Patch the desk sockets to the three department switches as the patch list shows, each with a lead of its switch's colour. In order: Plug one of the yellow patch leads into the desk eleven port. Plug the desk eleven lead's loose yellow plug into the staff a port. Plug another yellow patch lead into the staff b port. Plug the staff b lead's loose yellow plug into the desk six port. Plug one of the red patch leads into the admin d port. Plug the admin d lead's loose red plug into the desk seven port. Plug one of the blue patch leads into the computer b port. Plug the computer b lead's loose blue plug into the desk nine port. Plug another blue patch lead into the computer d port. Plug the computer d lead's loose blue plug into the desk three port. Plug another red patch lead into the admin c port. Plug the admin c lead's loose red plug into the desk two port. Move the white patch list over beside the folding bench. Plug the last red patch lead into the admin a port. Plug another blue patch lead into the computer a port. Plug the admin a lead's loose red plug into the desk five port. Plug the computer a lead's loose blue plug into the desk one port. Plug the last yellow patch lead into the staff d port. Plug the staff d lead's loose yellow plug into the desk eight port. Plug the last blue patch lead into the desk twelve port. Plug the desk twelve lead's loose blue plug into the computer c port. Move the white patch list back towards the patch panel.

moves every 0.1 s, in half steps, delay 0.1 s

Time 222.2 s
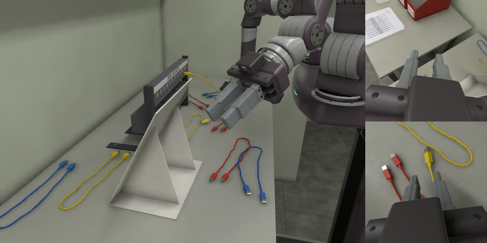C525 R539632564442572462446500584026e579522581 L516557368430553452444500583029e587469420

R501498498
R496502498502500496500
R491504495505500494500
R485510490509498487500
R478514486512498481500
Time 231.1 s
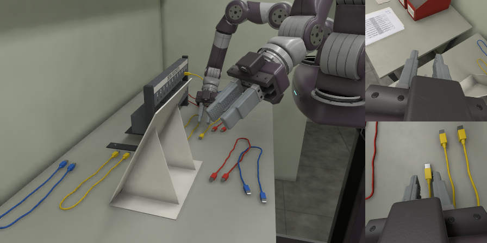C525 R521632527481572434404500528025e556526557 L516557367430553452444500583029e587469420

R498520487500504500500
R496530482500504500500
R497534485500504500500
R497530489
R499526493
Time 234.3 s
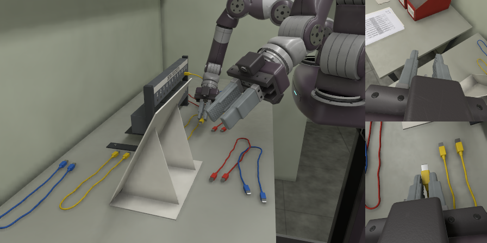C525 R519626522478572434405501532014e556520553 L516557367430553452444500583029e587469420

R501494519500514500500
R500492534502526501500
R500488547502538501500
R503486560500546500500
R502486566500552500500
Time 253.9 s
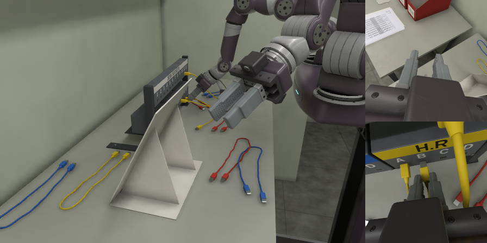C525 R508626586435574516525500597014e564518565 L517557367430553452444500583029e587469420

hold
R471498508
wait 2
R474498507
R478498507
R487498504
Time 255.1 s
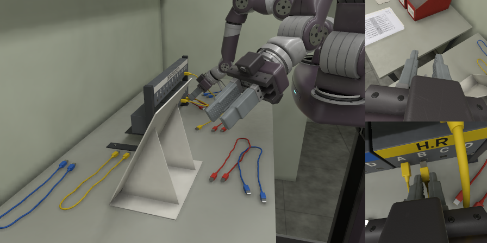C525 R509626585434573517525500597014e564517566 L516557367430553452444500583029e587469420

R520496497
R512498499
hold
hold
hold
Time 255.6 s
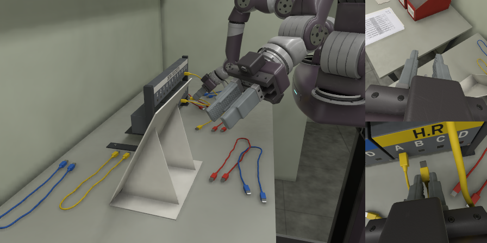C525 R513625585434573517525500597014e566516566 L516557368430553452444500583029e587469420

hold
R498498499
R493496501
R487494504
R481494506
R479496505
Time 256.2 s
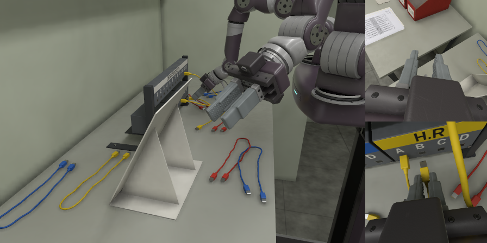C525 R511625585434573517525500597014e565516566 L516557368430553452444500583029e587469420

R482498504
R485500503
R487500502
R489496503
R489496503502500501500
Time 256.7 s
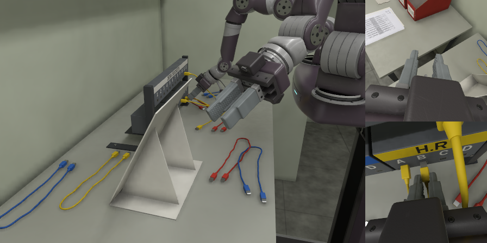C525 R507625586434573517525500597014e564517565 L516557368430553452444500583029e587469420

hold
hold
hold
R492498503
R487498502
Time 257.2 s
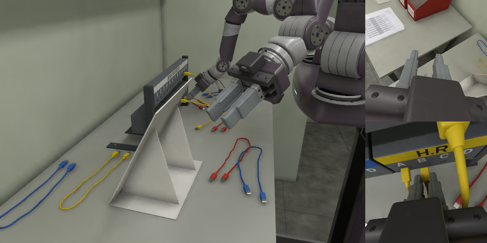C525 R506625586434573518525500597014e564517565 L516557368430553452444500583029e587469420

R482500504
R478500507
R477496506
R479494505
hold
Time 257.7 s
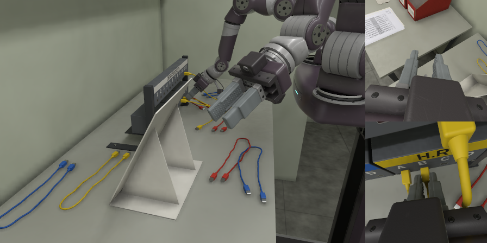C525 R505625587435574517526500597014e563518565 L517557367430553452444500583029e587469420

R484496505
R484496505
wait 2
R484496505
R481494506
R478492507
R477490509
R477492506
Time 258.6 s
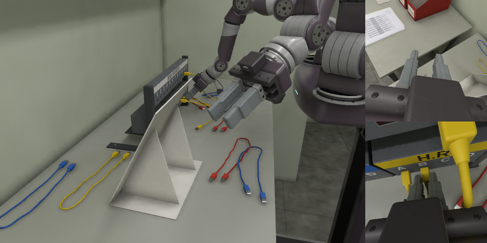C525 R504625587436575517525500597014e563518564 L517557367430553452444500583029e587469420

R475496505
R476498508
hold
hold
R476494508
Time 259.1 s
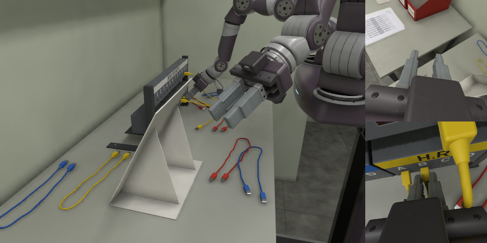C525 R504625587435574517525500597014e563519565 L517557367430553452444500583029e587469420

hold
hold
hold
R481496506
R489496503
R495496502
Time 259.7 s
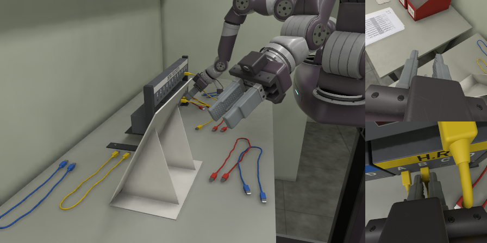C525 R504625587435574517525500597014e563518564 L517557367430553452444500583029e587469420

R500496500500500504510
hold
R503498499
hold
hold
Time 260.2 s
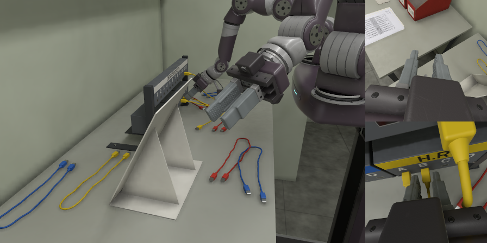C525 R504625587434573517525500597024e563518565 L516557367430553452444500583029e587469420

R503492499
R505484498
R511468497501500498500
R521452495499500497503
R540438489497498492500
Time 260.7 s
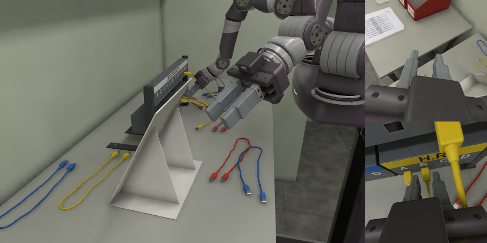C525 R506620586434573518526500597024e565515564 L516557368430553452444500583029e587469420

R555430486498498487500
R560430484498498487500
R557438487497498489500
R541456490496498491500
R526474493497500492500
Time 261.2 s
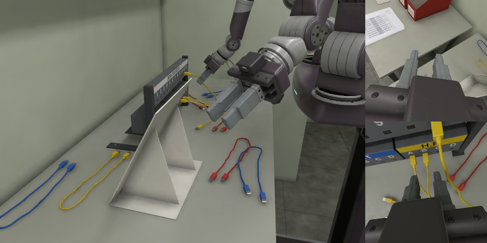C525 R520603583441579515524500597027e575495560 L516557367430553452444500583029e587469420

R513488498
hold
hold
hold
R503502495499494502500
R502510488499486502500
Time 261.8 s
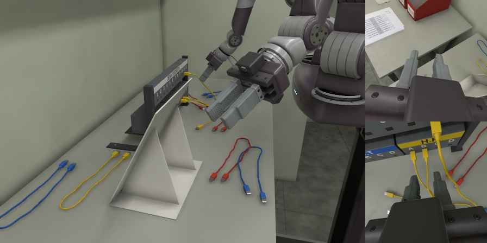C525 R522601582443581514524500597027e578491559 L516557368430553452444500583029e587469420

R501522476498474504500
R501530467497462505500
R502538461497454505500
R503542454497450505500
R504544453496448507500
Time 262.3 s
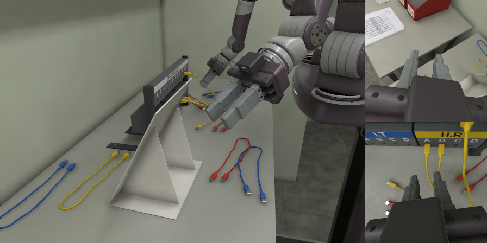C525 R522608575439580497497501600027e576497564 L516557368430553452444500583029e587469420

R505544451496448507500
R507544452496448507500
R506542454496448507500
R506542454498448508500
R508542455498450508500
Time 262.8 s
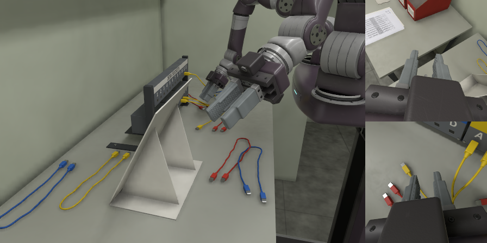C525 R522621563444576466450502586027e571511571 L516557368430553452444500583029e587469420

R509540457497454505500
R510534464498460504500
R507524474498470504500
R507514483498482504500
R505506491499492502500
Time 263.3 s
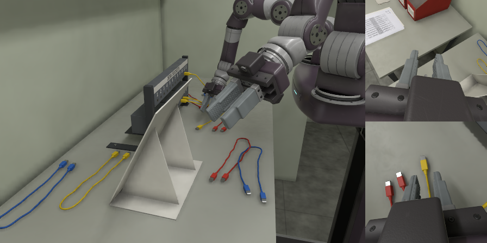C525 R524631553459572445420501560027e566524572 L516557368430553452444500583029e587469420

hold
hold
R498502495
R492508489
R484518478
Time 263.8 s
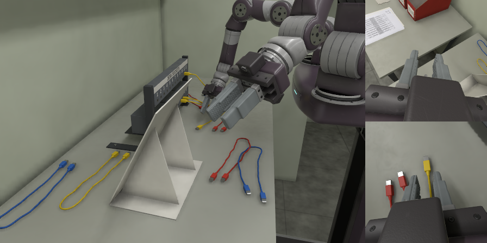C525 R524632551460572443418500557027e565525572 L516557368430553452444500583029e587469420

R479526471
R481530472502498501500
R487532477
R493528487500500500500
R498524495
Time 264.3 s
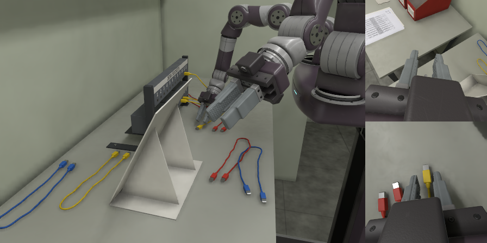C525 R519640545461572443417500556027e560532568 L516557367430553452444500583029e587469420

R501518498
R500510500
hold
hold
hold
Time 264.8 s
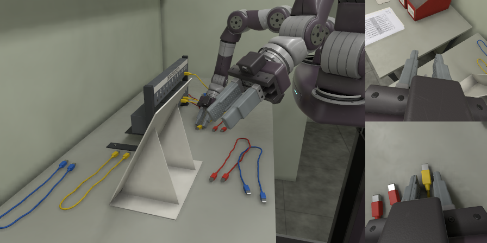C525 R518643544461572443417500557026e560536567 L516557367430553452444500583029e587469420

R502502501
R502500501500500500474
hold
hold
R503498499
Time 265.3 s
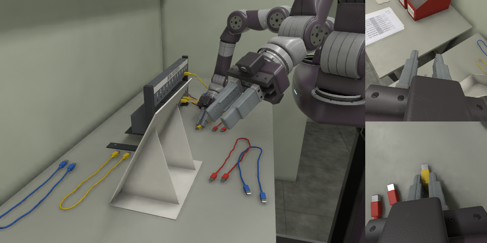C525 R518643544461572443418500557014e560536567 L516557367430553452444500583029e587469420

hold
R503490499
R503478499
R503460499
R500446500500500500500
R500438500
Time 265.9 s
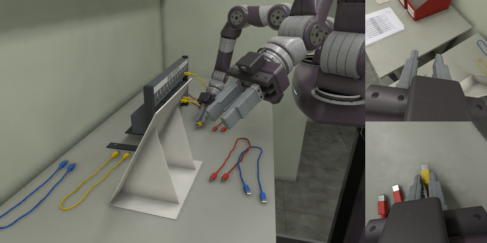C525 R518638544461572443418500557014e560532567 L516557368430553452444500583029e587469420

R501440498
R501456498
R501472498
R502486501
hold
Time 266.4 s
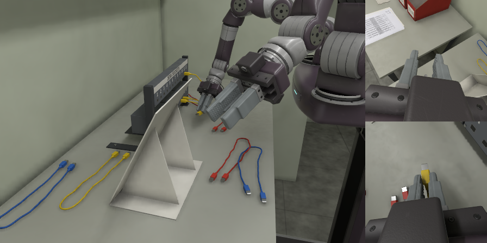C525 R518626544461572443418500557014e562520565 L516557367430553452444500583029e587469420

hold
hold
R501492498500506500500
R499482497500512500500
R496466495500524500500
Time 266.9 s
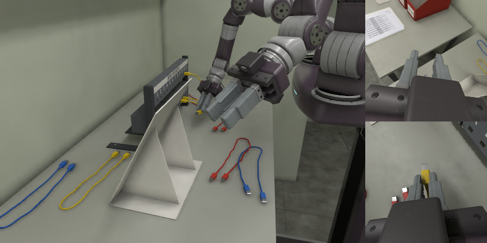C525 R518625544459572444419500559014e562519565 L516557368430553452444500583029e587469420

R493452496500536500500
R493442496500544500500
R491436495500546500500
R490434497500548500500
R492436498500550500500
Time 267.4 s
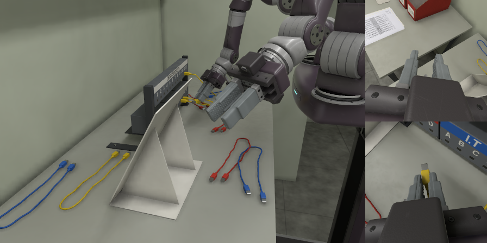C525 R516611543442572463446500584014e566505558 L516557367430553452444500583029e587469420

R492438498500550500500
R491438500500552500500e520440440 Le502500501
R489444503503552499500
R484452505503550499500
R476468508500548500500
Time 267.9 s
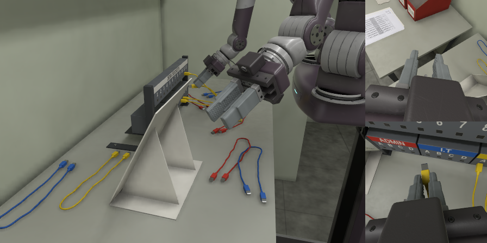C525 R513595543431572494491500600014e572488543 L516557367430553452444500583029e587469421

R468486510500544500500
R464508513500534500500
R467524512500522500500
R476522512502512501500
R486512509502506501500
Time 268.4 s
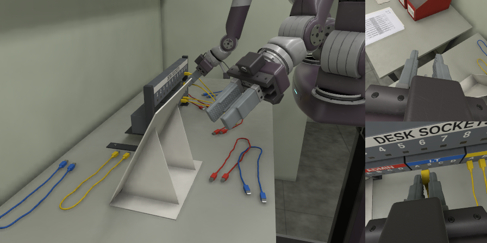C525 R504595545433573515522500598014e570489533 L516557367430553452444500583029e587469421

R495504504
hold
hold
hold
hold
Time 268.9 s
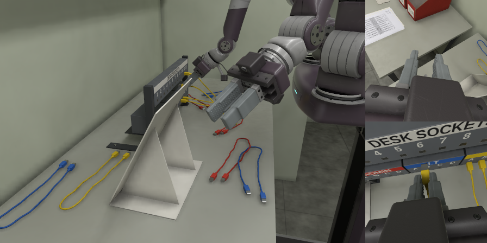C525 R503596545433572516523500597014e568491533 L516557367430553452444500583029e587469421

hold
R499498502
R495498502
R489500503499500502500
R485500503
R482498504
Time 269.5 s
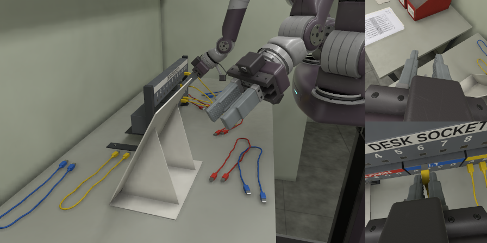C525 R501597546433572516523500597014e567491533 L516557367430553452444500583029e587469421

R484498505
R487498504
R487498504
R489498503
R489500503501500503500
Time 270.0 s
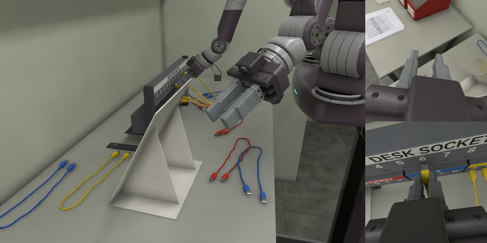C525 R496597547433572516523500597014e566493534 L516557367430553452444500583029e587469421

R492500503
R495500502
hold
hold
R492500503
R487500504
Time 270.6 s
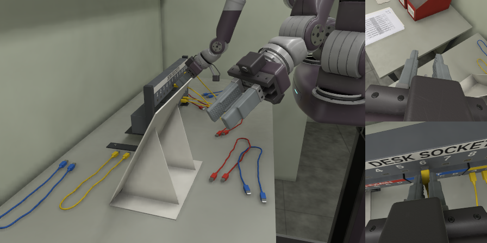C525 R495597547432571517524500597014e565494534 L516557367430553452444500583029e587469420

R482500504
R478502507
R479500505
R482496504
R482498504
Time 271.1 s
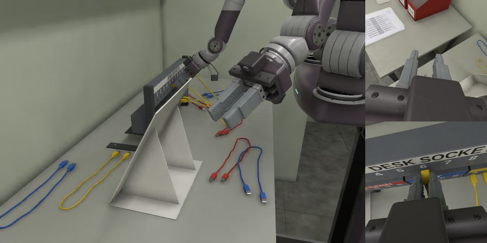C525 R493597548433572516524500597014e564495534 L517557367430553452444500583029e587469420

R482500504
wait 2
R479498505
hold
R477496506
R476494508
R475496505
R473500504
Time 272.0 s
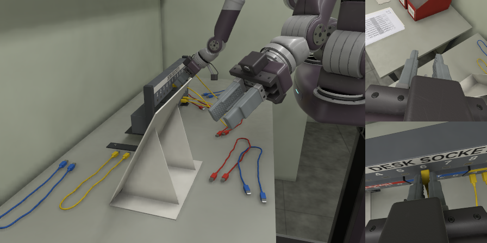C525 R493597548434573516523500597014e564495534 L517557367430553452444500583029e587469421

hold
R474502507
R474500507
hold
R474498507
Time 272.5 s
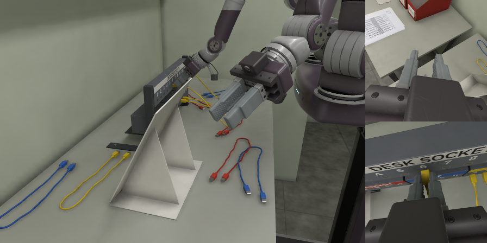C525 R493597548433573516524500597014e564495534 L517557367430553452444500583029e587469420

hold
hold
R479498505
R487498502
R493498501
R498498499500500504510
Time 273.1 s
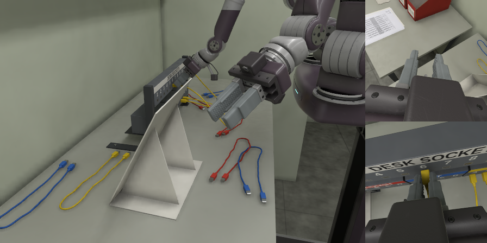C525 R493597548433573516524500597014e564494534 L516557367430553452444500583029e587469420

hold
R503500499
hold
hold
R506490501
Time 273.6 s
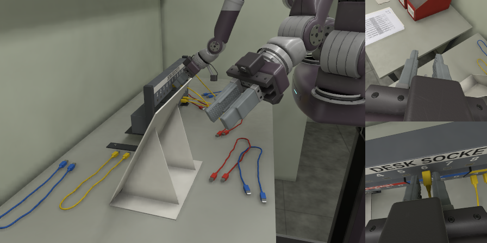C525 R493597547432572516524500597024e564494534 L516557367430553452444500583029e587469421

R506482501
R512468499501500498500
R521454495500500496503
R540440489497500492500
R557430487496500487500
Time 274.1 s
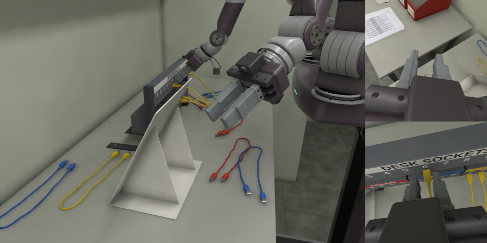C525 R496589547434573516524500597027e569489533 L516557367430553452444500583029e587469421

R560430488497500485500
R556438488497500485500
R540456492498500487500
R526474493497500492500
R513490498
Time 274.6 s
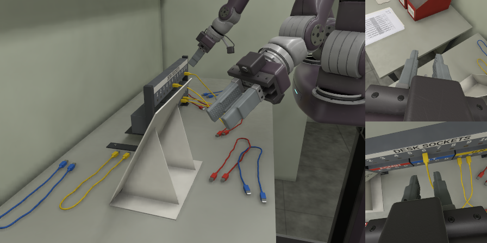C525 R510573543442580514524500597027e586474530 L516557367430553452444500583029e587469420

R504496500
hold
hold
R513498498500496500500
R523498494499490502500
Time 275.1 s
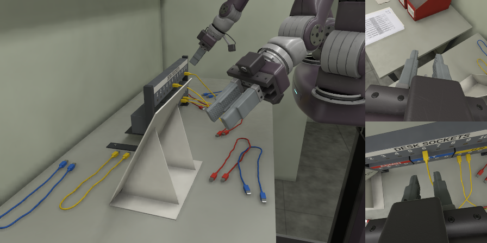C525 R510573543443581514523500597027e587472530 L516557367430553452444500583029e587469421

R532500494500486504500e526496502
R541508494501484503500e524498506
R542510493499482502500e522498505
R543514491499480502500 Le498498499
R559528490499472502500e506498519
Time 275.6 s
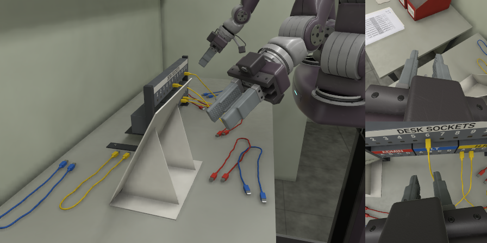C525 R520574541440580506510499600027e593472531 L516557367430553452444500583029e588470421

R576546488498462504500e498510530
R579562487497456505500e485528542 Le500502500
R569572489497456505500
R552582491497456505500
R536590492497456505500
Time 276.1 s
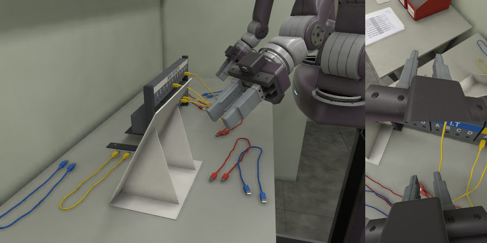C525 R538590538439577483473500596027e590476541 L516557367430553452444500583029e587469421

R524596492497456505500
R520596492498458504500
R517598493498460504500
R514596494497460505500
R514588494498464504500
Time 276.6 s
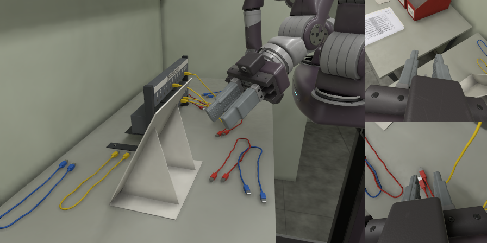C525 R543617536448574457437501578027e574502561 L516557368430553452444500583029e587469421

R512574495499470502500
R508552497499478502500
R505530498499488502500
R504512500502496501500
hold
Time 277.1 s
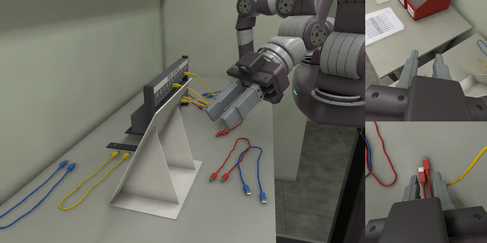C525 R545632535457572445422501562027e569521570 L516557368430553452444500583029e587469421

hold
R501498498500500500500
hold
R497500494
R490502486500498500497
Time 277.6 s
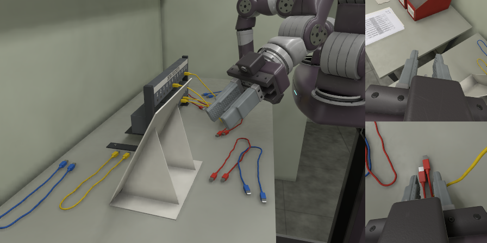C525 R545632535457572446422500562027e569522569 L516557368430553452444500583029e587469421

R482506475
R473510466
R466512457500498500500
R463514454
R465516455500498500500
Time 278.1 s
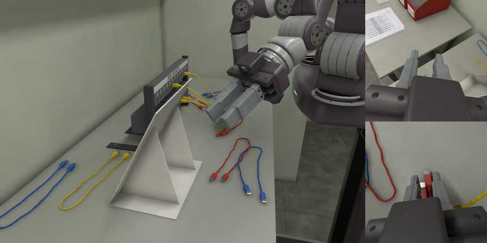C525 R538635526458572445421500561024e563524561 L516557367430553452444500583029e587469421

R470518462
R482524477
R493528492
R504524505
R514514516
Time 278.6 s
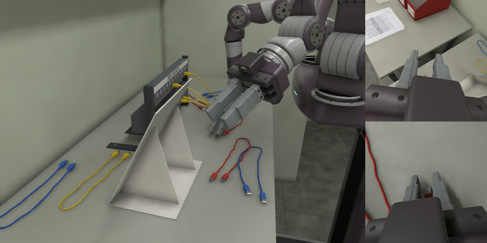C525 R532642519459572444420501560024e557530553 L516557367430553452444500583029e587469421

R518506523
R521502525
R521500525
R519498524
R515500519
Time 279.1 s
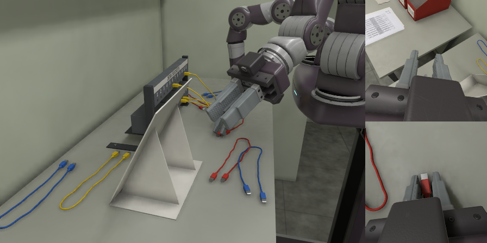C525 R537643525458572445420500560024e560533559 L516557367430553452444500583029e587469421

R511504513
R504504505
R503504499
R501504498
hold
